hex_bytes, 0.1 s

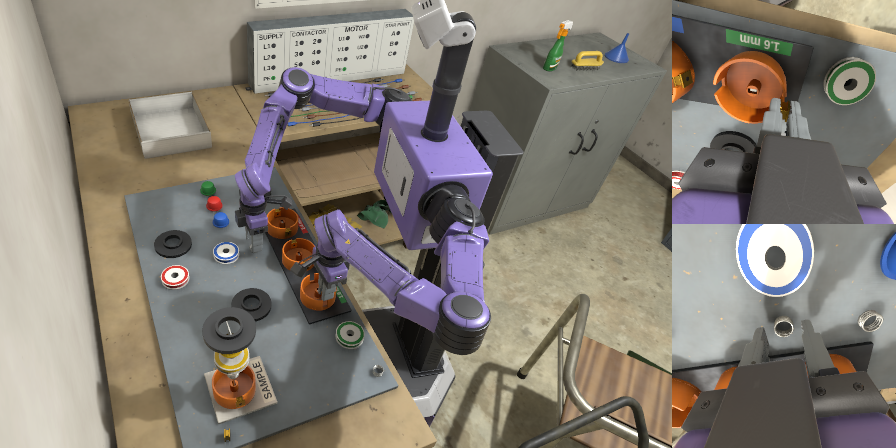R -133 1032 1011, 0 100 0, -41 0 91, 42. L 66 988 810, 0 100 0, 42 0 -91, 11. Base. Camera 1078, 6 68 73, 100 -9 0

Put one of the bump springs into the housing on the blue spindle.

8008008008008008008E2800800800800800800FFF800800800
